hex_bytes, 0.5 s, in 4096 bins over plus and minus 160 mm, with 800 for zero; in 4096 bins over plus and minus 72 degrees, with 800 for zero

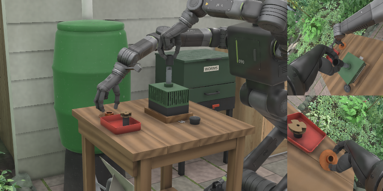R -140 480 1596, 0 100 0, -82 0 -58, 49, tips 15 15 125, 24 78 125, 7 79 125, -10 40 66, -22 39 59. L 106 264 1608, 0 100 0, 100 0 9, 24, tips 15 -26 124, 24 -65 126, 6 -65 125, -10 -43 56, -22 -42 51. Base. Camera 519, 0 26 97, 100 -1 0

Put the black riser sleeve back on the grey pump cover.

81B7E487D8008008008E880283F7F37FA7EC8008017E47FA8008008008008008007FC7F58347FA80D800E6C800800800800800800800800800800800800800800800800800800
